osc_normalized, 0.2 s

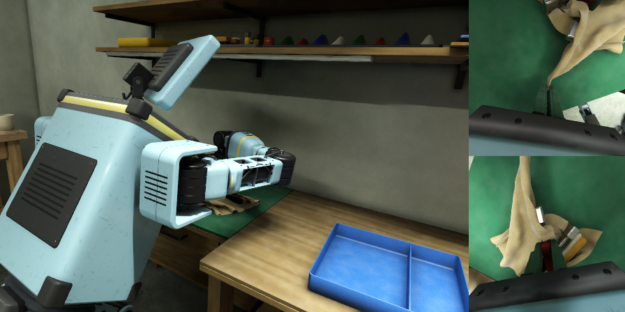R 499 -38 54, -6 6 -100, 65 76 0, 17. L 373 73 55, 17 -11 -98, -52 -85 0, 3. Base. Camera -428 -712 513, 81 53 -27, 56 -83 5

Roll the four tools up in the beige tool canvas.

[0.000, 0.000, 0.000, 0.000, 0.000, 0.000, 0.84, -0.021, 0.024, 0.000, 0.000, 0.000, 0.000, 0.92, 0.000, 0.000, 0.000]
